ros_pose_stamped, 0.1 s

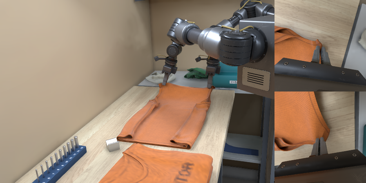R 502 -31 973, 11 9 -99, 62 -79 0, 3. L 711 123 976, 27 18 -94, 62 -78 3, 7. Base. Camera -605 1019 1470, 83 -45 -32, -50 -86 -8
right_pose: {position: {x: 0.5019, y: -0.0312, z: 0.9731}, orientation: {x: -0.943, y: -0.326, z: -0.065, w: 0.025}}
right_gripper: {position: 0.0027}
left_pose: {position: {x: 0.7110, y: 0.1225, z: 0.9757}, orientation: {x: -0.930, y: -0.327, z: -0.162, w: 0.041}}
left_gripper: {position: 0.0069}
base: {forward: 0.0000, left: 0.0000, turn_left: 0.000}

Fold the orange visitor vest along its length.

right_pose: {position: {x: 0.5032, y: -0.0313, z: 1.0020}, orientation: {x: -0.943, y: -0.326, z: -0.063, w: 0.030}}
right_gripper: {position: 0.0008}
left_pose: {position: {x: 0.7099, y: 0.1234, z: 1.0044}, orientation: {x: -0.927, y: -0.327, z: -0.179, w: 0.039}}
left_gripper: {position: 0.0066}
